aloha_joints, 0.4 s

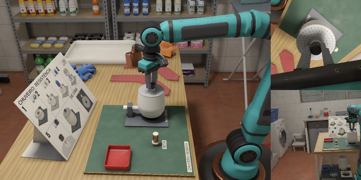R joints 0 -14 109 0 86 44, 509 -2 187, 0 0 -100, 70 72 0, 27. Camera 564 1036 805, 1 -85 -53, -100 1 -3
[0.005, -0.250, 1.894, 0.001, 1.498, 0.763, 0.24]

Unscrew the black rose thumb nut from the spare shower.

[0.005, -0.250, 1.894, 0.000, 1.499, -0.309, 0.00]
